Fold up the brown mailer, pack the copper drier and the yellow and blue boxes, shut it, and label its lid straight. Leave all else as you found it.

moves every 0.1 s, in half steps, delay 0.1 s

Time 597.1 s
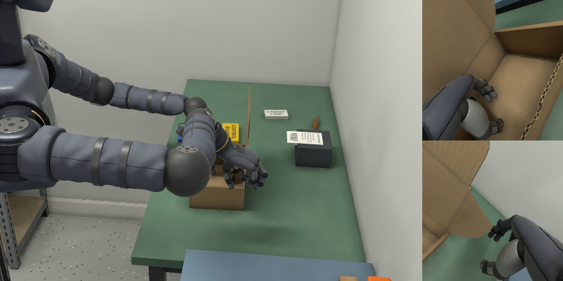C530 R526701549505600501600494507045t516517624i524577625m506577625r490540566l478539560e494638468 L514736611501600500416501554040t514481623i523425625m506427625r490459561l479460555e419684648

R505504504
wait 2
R507506507499488503500
R509508513498474504500
R510508515496470505500
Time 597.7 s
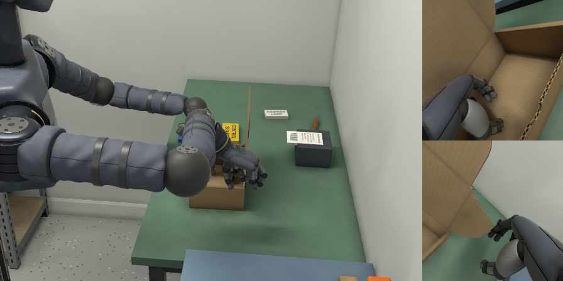C530 R526701550505600501599495510045t516517624i524577625m506577625r490540566l478539560e493638468 L514736611501600500416501554040t514481623i523425625m506427625r490459561l479460555e419684648

R510508515497470507500
R510508515499470506500
R510508515498470504500
R510508515499472506500e499496496
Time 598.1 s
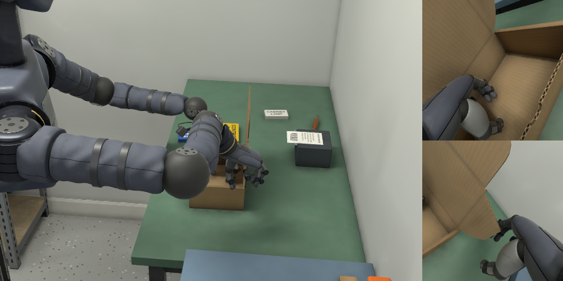C530 R527702553501600500595499533045t516517624i524577625m506577625r490540566l478539560e493638466 L514736611501600500416501554040t514481623i523425625m506427625r490459561l479460555e419684648

R507508514499474506500e499492496
R488506511499484503500e499496496
R467504508502494499500e499498496
R456506510503500493500e498508494
